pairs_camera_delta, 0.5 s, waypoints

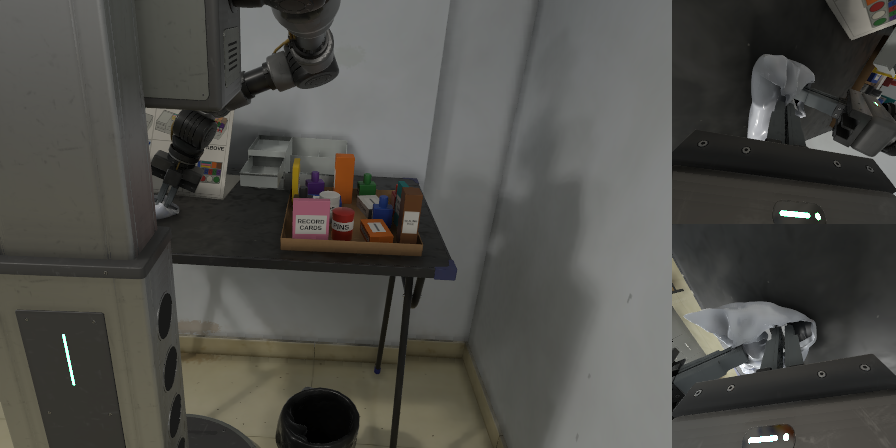R -410 -42 1138, -47 82 32, 88 40 27, 5. L -466 -70 1108, 56 73 39, 82 -55 -16, 2. Base. Camera 1193, 6 -91 -41

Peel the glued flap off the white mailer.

R: position x=+1 y=+0 z=+0 rotation rx=+0.6 ry=-1.1 rz=-0.4 grip=-3 | L: position x=+0 y=+0 z=+0 grip=-2 | base forward=+0 left=+0 turn_left=+0.0
